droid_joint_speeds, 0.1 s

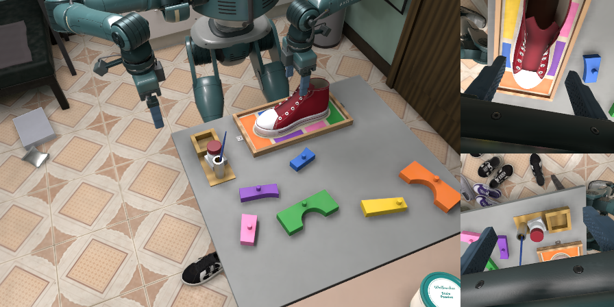R joints 119 62 -102 95 -75 102 -61, 449 -351 981, 0 0 -100, -100 -7 0, 110. L joints 108 25 -100 107 105 -83 -7, 398 51 895, 0 0 -100, 100 5 0, 76. Torso joints 271. Base. Camera 1183 -341 1647, -62 15 -77, 29 95 -6

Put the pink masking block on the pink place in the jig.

[-0.01, 0.00, 0.00, -0.01, 0.00, 0.00, -0.01, 0.00, 0.00, -0.01, 0.00, -0.01, 0.00, 0.00, 0.00, 0.31, 0.000, 0.078, 0.041, -0.42]
